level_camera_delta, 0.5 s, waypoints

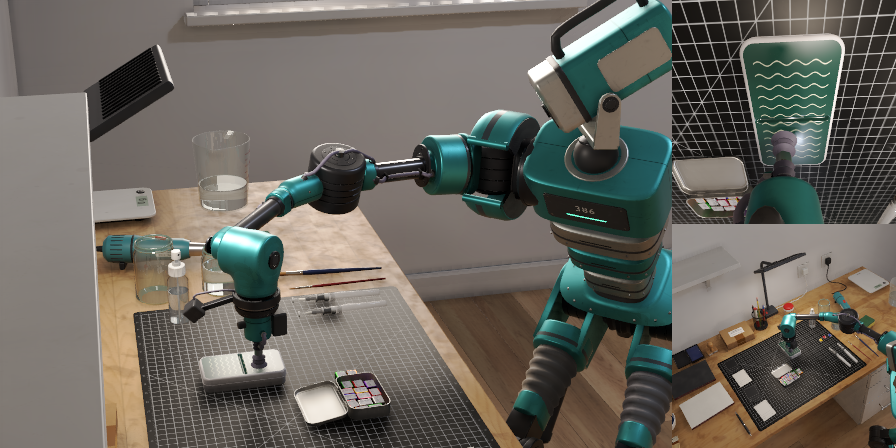R -116 802 1402, 0 100 0, -41 0 91, 40. Camera 823, 0 38 93, 100 0 0

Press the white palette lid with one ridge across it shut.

R500497500500500500500
